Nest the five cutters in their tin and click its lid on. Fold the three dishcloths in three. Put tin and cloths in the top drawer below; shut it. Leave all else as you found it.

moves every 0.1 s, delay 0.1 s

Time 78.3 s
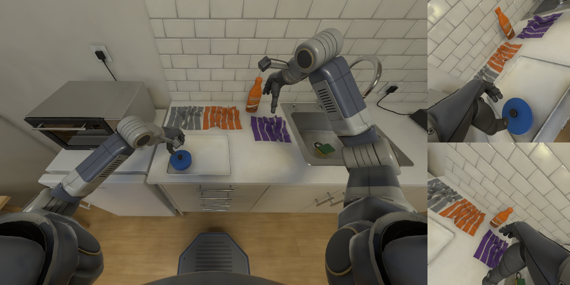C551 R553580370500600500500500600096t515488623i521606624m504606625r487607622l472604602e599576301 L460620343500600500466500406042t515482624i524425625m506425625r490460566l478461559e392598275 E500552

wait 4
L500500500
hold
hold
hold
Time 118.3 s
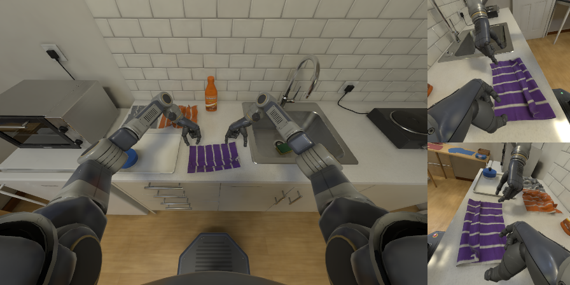C551 R527639363500591459406514531055t515499625i515594626m506543575r490540566l478539559e578592306 L473639363500591459406486469017t515475624i515431625m506456575r490459566l478461559e419587307 E500552

R499502503506493502500t500512500i500489500 L500502500506505499500
R498502502506493502500t500512500i500489500 L500502500506504499500e497499499
R498502502506493501500t500510500i500489500 L499502500506504499500
R499502503506494501500t500509500i500495500 L499501500506505499500
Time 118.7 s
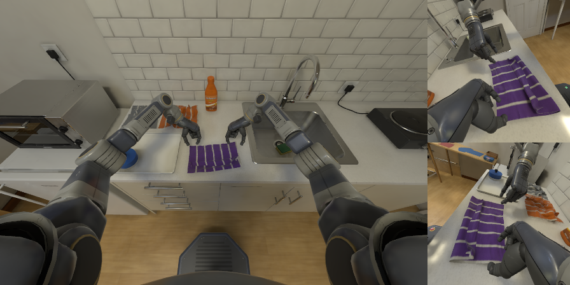C551 R526640366502595468403509521030t515515625i515577626m506543575r490540566l478539559e576591307 L473640364498595468404490475017t515476624i515431625m506456575r490459566l478461559e418587307 E500552

R499501503506494502500t500508500i500494500 L500502499506505499500
R500502502506493502500t500503499i500492499m500500499r500500499 L500502500506505499500
R500502502506493501500t500501500i500497500r501500500 L499502500506505499500
R499502503506494501500t501505499i501494499 L499502500506505498500
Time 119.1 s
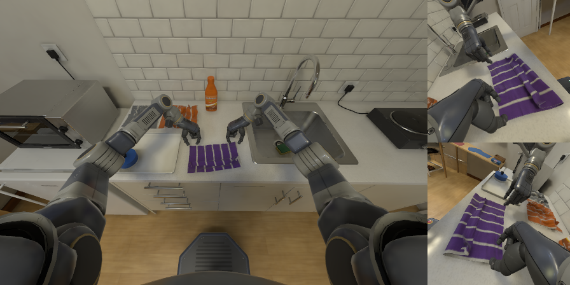C551 R526642368503597477401505511018t515523624i515569625m506543574r490540566l478539559e576591307 L472641365497597477402493482017t515476624i515431625m506456575r490459566l478461559e417588306 E500552

R499502503506494502500t501515497i502487497m500500498r500500497l501500498 L499502500506504498500
R499502502506493502500t500501500i500501500m500500501r499500500l501500501 L499502500506504499500
R499502502506493501500i499506501 L500502499506505499500
R499502502506493501500 L500502500506505499500
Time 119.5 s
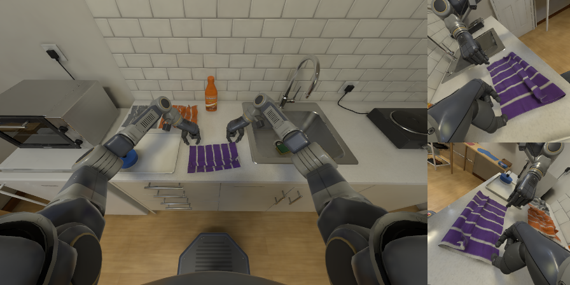C551 R526643370502599486400502501009t515529623i516564625m506543574r490540565l479539559e575592308 L472643366498599486401497489017t515476624i515431625m506456575r490459566l478461559e415590304 E500552

R499502503505493502500 L499502500505505499500
R499502503505494502500 L499502500505505499500
R499502502506494501500e500496502 L499502500506504499500
R500502502506494501500 L499502500506504499500
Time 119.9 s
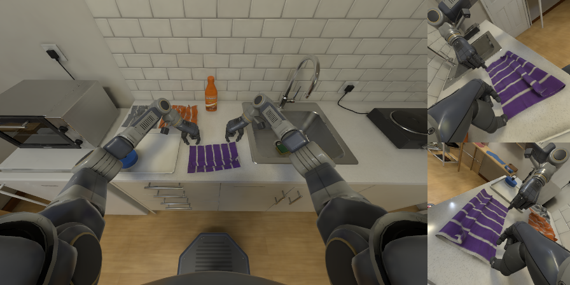C551 R525644372501600495400500491017t515525624i516569625m506543575r490540566l479539560e574591308 L472644367499600495400499496017t515476624i515431625m506456575r490459566l478461559e415592303 E500552

R501500501504496501500 L500501499504503499500
R500500500502498501500 L500500499502502500500
R500500499501499500500
hold
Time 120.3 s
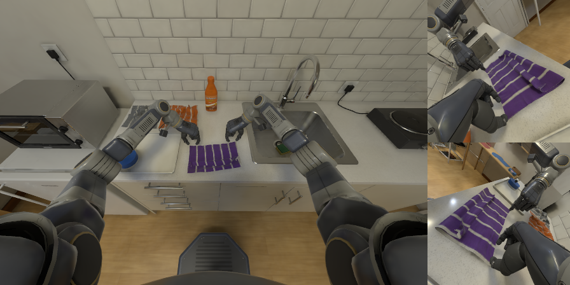C551 R525645374500600500401500486017t515525624i516569625m506543575r490540566l479539560e574591308 L471645368500600500400500500017t515476624i515431625m506456575r490459566l478461559e414593302 E500552

hold
R500501498 L501501498
R500504498 L501504498
R500507498 L501507498
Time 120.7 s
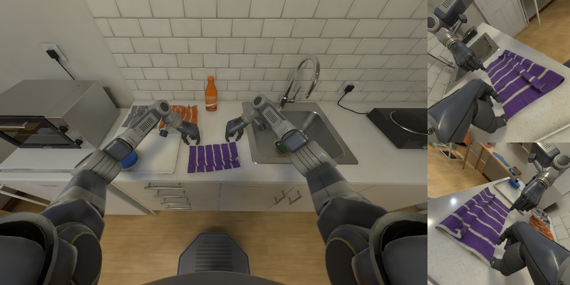C551 R525645374500600500401500485017t515525624i516569625m506543575r490540566l479539560e574591308 L472645368500600500400500500017t515476624i515431625m506456575r490459566l478461559e414593302 E500552

R500509498 L500509499
R500510499 L500511499
R500510499 L501511498
R500507498 L501508498
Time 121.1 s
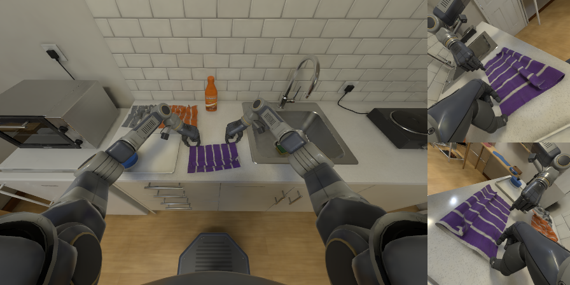C551 R525650374500600500401500485017t515525624i515569625m506543575r490540566l479539560e573592308 L472650368500600500400500500017t515476624i515431625m507456575r490459566l478461559e415594301 E500552

R500504498 L501504499
L500501499
hold
Ri499500500 L500501499
